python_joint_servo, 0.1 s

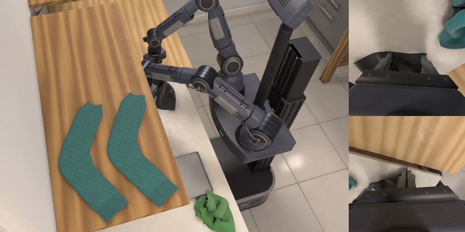R joints 9 18 -15 108 -19 48 59, 393 -373 58, 0 0 -100, -94 -35 0, 3. L joints -50 79 -12 45 -2 71 85, 479 -227 14, 0 0 -100, 63 -78 0, 80. Torso joints 462. Base. Camera 725 866 1466, -20 -54 -82, -95 30 3
right.servo_j([0.161, 0.314, -0.253, 1.884, -0.331, 0.841, 1.027])
right.gripper.move(0.003)
left.servo_j([-0.864, 1.376, -0.217, 0.792, -0.029, 1.234, 1.485])
left.gripper.move(0.080)
torso.move(0.462)
base.move(0.000, 0.000, 0.000)

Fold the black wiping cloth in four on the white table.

right.gripper.move(0.000)
left.servo_j([-0.864, 1.378, -0.217, 0.786, -0.029, 1.243, 1.485])
